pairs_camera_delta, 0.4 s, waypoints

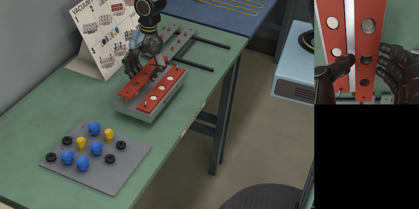R -46 -114 1821, -9 78 63, -90 -34 29, 44, tips 0 -35 175, 30 32 178, 0 32 178, -30 32 178. Base. Camera 1144, 5 -78 -62

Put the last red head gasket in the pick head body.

position x=+0 y=+8 z=+7 grip=-14 thumb thumb_x=+0 thumb_y=+13 thumb_z=-3 index index_x=+0 index_y=-7 index_z=-1 middle middle_x=+0 middle_y=-7 middle_z=-1 ring ring_x=+0 ring_y=-7 ring_z=-1 | base forward=+0 left=+0 turn_left=+0.0
